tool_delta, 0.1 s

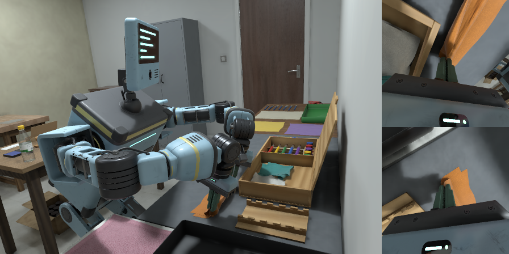R 25 457 744, -24 96 12, -72 -25 64, 3. L 117 458 931, -23 97 11, -94 -25 22, 2. Base. Camera 495, -2 25 97, 100 9 0

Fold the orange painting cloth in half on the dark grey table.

R500502496501500500502 L500502496501500500502 B500500500
